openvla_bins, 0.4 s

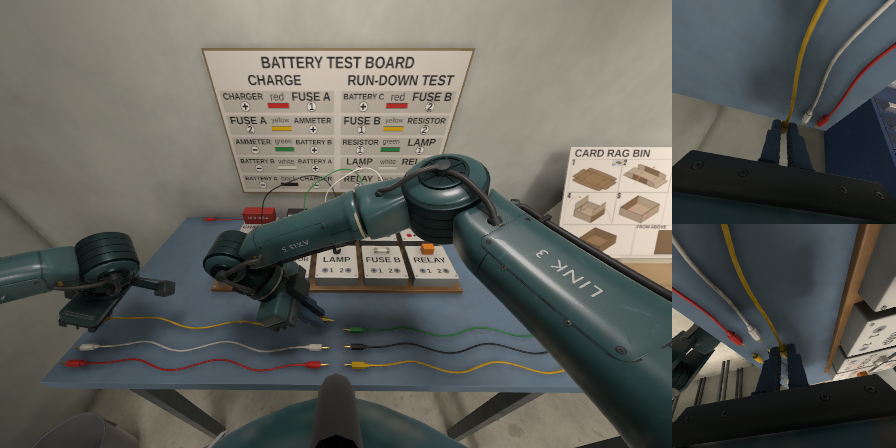R -37 183 441, 57 65 51, 5 -65 76, 10. L -463 182 442, -58 64 51, 2 64 -77, 10. Base. Head 0 38. Camera 469, 0 -79 -62

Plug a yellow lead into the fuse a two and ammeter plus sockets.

131 80 113 152 124 177 1 145 84 109 145 143 80 0 128 128 128 128 128
